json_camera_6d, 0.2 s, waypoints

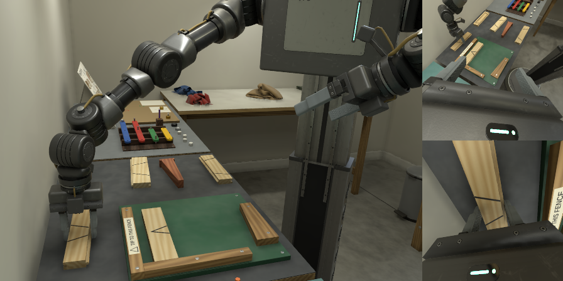R -307 218 848, -4 95 32, 97 -4 24, 49. L 206 -55 683, -64 36 68, 74 4 67, 110. Base. Camera 1361, 4 -95 -32
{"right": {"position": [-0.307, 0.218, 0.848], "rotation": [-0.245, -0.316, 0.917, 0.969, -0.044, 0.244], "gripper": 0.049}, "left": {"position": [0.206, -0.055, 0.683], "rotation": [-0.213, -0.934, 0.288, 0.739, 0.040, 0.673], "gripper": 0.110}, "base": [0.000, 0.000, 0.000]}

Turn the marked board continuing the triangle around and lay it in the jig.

{"right": {"position": [-0.306, 0.219, 0.848], "rotation": [-0.245, -0.316, 0.916, 0.969, -0.044, 0.244], "gripper": 0.040}, "left": {"position": [0.206, -0.055, 0.683], "rotation": [-0.212, -0.934, 0.288, 0.738, 0.040, 0.673], "gripper": 0.110}, "base": [0.000, 0.000, 0.000]}
